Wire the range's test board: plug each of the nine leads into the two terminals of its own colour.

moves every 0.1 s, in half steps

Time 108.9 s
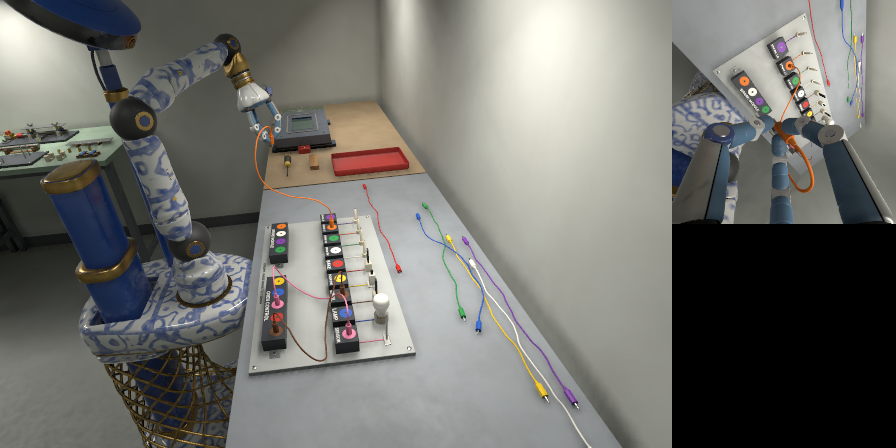C531 R446589524536590477554460426014t500477647i510500644m487500645e382554473

R484634498470488490500
R492636502472488490500
R494636502476490490500
R496634502484492494500
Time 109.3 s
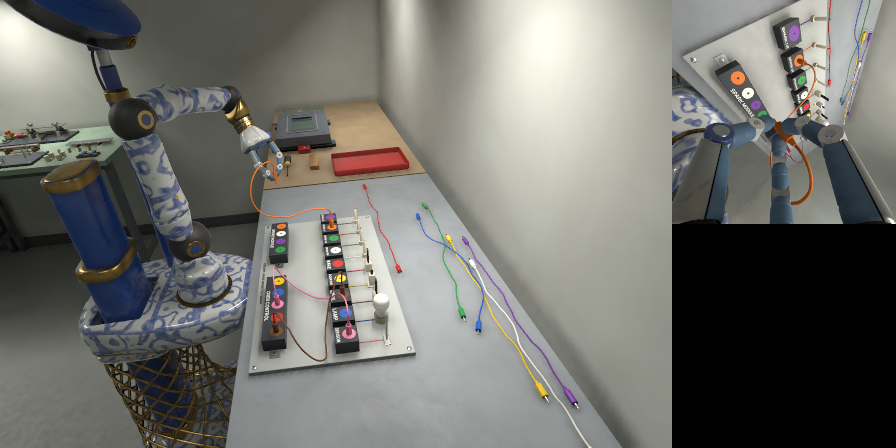C531 R445614524544582464555443439014t500477647i510500644m487500645e381554473

R498632502490494498500
R498624502
R496608500
R498582500
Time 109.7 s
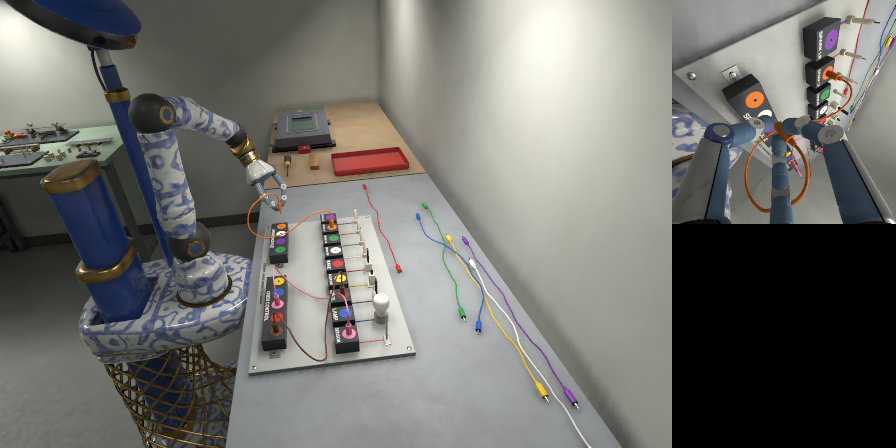C531 R444640524547579461555439443014t500477647i510500644m487500645e389554480

R498558500
R498530500
hold
hold
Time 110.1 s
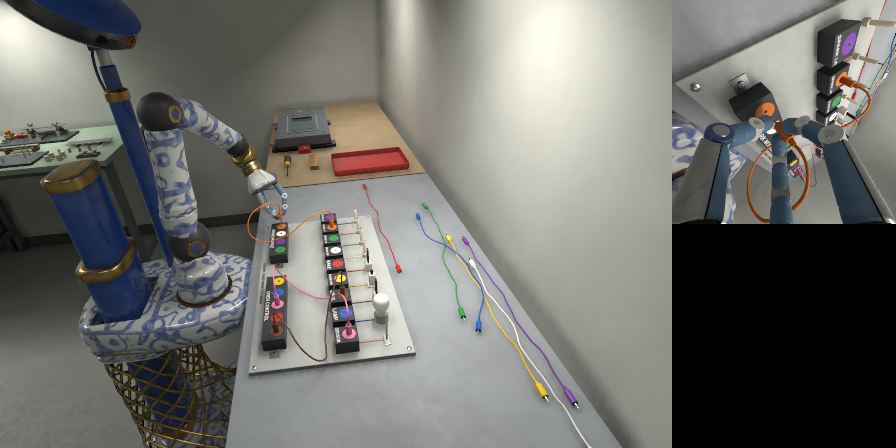C531 R444648524546580462556440443014t500477647i510500644m487500645e392554483

hold
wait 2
R498506504500502498500
R496512506500504496500
R496514504
